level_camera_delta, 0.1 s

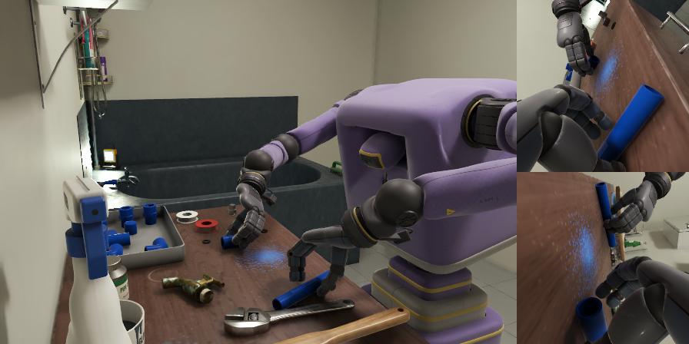R -48 329 782, -56 74 -38, 38 -17 -91, 53, tips 17 4 105, 26 73 107, 7 73 107. L 86 333 605, -36 92 -17, 68 14 -72, 37, tips 16 -14 105, 26 -66 107, 7 -66 107. Camera 1172, 0 23 97, 100 0 0

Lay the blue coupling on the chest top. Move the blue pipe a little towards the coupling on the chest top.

R500500500500500500497t500503500i500500500m500500500 L500502500500500500499t501500501i500500500m500499500
